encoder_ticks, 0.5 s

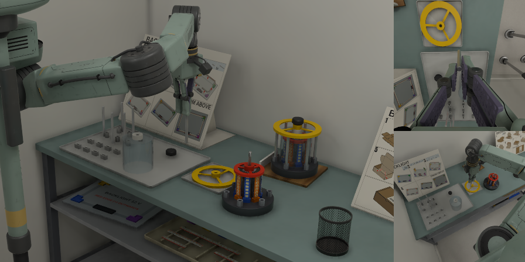R joints 79 104 -80 111 -73 94 125, 643 -158 218, 0 0 -100, -100 0 0, 7. Torso joints 587. Camera -604 -1301 827, 70 61 -37, 67 -75 2
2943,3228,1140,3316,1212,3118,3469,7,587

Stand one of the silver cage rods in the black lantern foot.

3098,3227,1168,3217,1206,3179,3242,0,587
